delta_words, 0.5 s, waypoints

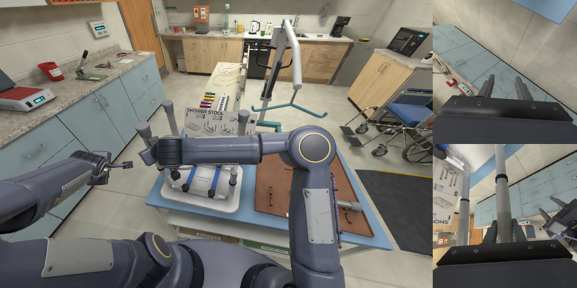R -239 410 375, -57 59 57, -70 0 -71, 30. L -434 487 340, -42 77 48, 3 54 -84, 45. Base. Camera 727, 0 71 70, 100 0 0

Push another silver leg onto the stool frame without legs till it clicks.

R down 32 near 1 close 30 L right 0 B500500500
